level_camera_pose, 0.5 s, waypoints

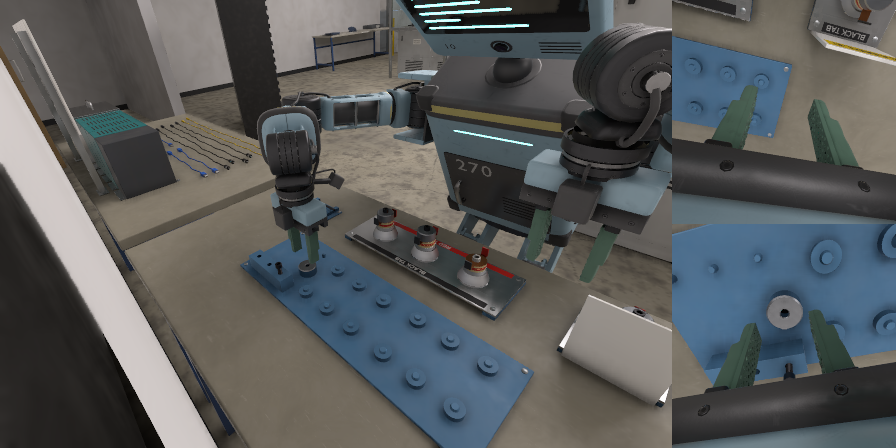R -93 405 537, 0 100 0, 68 0 -73, 45. L 252 272 314, 1 100 1, 68 0 -74, 48. Base. Camera 1347, -4 54 84, 100 7 0
R477601384500600500568500427045 L563568329501600501568500426048 B500500500

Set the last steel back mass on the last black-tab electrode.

R477611384500600500568501427045
